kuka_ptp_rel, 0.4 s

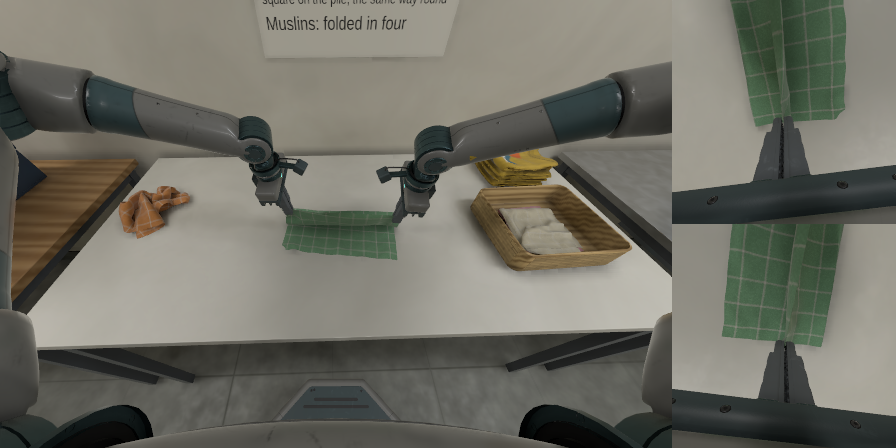R joints 112 37 -124 119 -98 59 -3, 583 -176 88, 23 4 -97, 97 -7 23, 2. L joints 109 33 -121 111 86 -57 -16, 616 141 89, 22 -8 -97, -97 6 -23, 2. Torso joints 654. Base. Head 0 49. Camera 134 0 576, 66 0 -75, 0 -100 0

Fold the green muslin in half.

R: PTP_REL {A1 -4.06, A2 0.19, A3 -1.71, A4 6.08, A5 -11.30, A6 0.33, A7 10.03}
R: GRIP(0.0)
L: PTP_REL {A1 -3.17, A2 1.14, A3 -2.16, A4 6.72, A5 -11.54, A6 0.92, A7 10.12}
L: GRIP(0.3)
